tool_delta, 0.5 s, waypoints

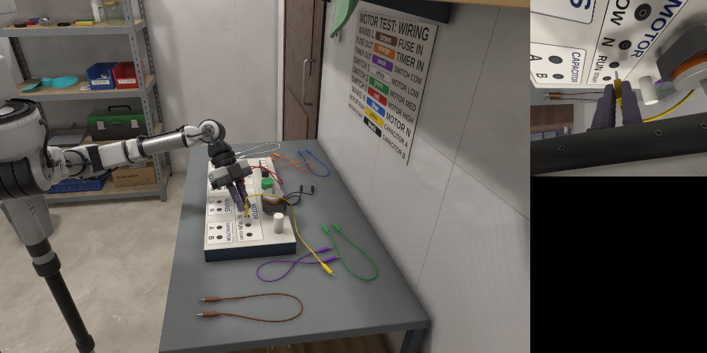R -64 536 773, 39 78 -48, 79 -2 62, 10. Base. Camera 636, -1 50 87, 100 1 0

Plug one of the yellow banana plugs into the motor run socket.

R502500502500500500490
